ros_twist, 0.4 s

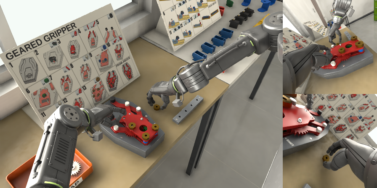R 502 -205 24, 5 1 -100, 100 7 5, 27, tips 13 19 104, 20 59 105, 5 59 105, -8 34 56, -18 33 50. L 539 -17 66, -21 -26 -94, -21 95 -21, 0, tips 28 -65 79, 24 -92 102, 5 -34 54, -8 -31 49, -19 -31 46. Base. Camera 199 316 701, 40 -56 -72, -80 -59 1

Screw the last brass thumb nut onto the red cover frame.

right_twist: {linear: {x: 0.000, y: 0.003, z: -0.020}, angular: {x: 0.00, y: 0.00, z: 0.00}}
right_gripper: {position: 0.027}
right_thumb: {thumb_x: 0.000, thumb_y: 0.000, thumb_z: 0.000}
right_index: {index_x: 0.000, index_y: 0.000, index_z: 0.000}
right_middle: {middle_x: 0.000, middle_y: 0.000, middle_z: 0.000}
right_ring: {ring_x: 0.000, ring_y: 0.000, ring_z: 0.000}
right_little: {little_x: 0.000, little_y: 0.000, little_z: 0.000}
left_twist: {linear: {x: 0.000, y: 0.000, z: 0.000}, angular: {x: 0.00, y: 0.00, z: 0.00}}
left_gripper: {position: 0.000}
left_thumb: {thumb_x: 0.000, thumb_y: 0.000, thumb_z: 0.000}
left_index: {index_x: 0.000, index_y: 0.000, index_z: 0.000}
left_middle: {middle_x: 0.000, middle_y: 0.000, middle_z: 0.000}
left_ring: {ring_x: 0.000, ring_y: 0.000, ring_z: 0.000}
left_little: {little_x: 0.000, little_y: 0.000, little_z: 0.000}
cmd_vel: {linear: {x: 0.000, y: 0.000}, angular: {z: 0.000}}
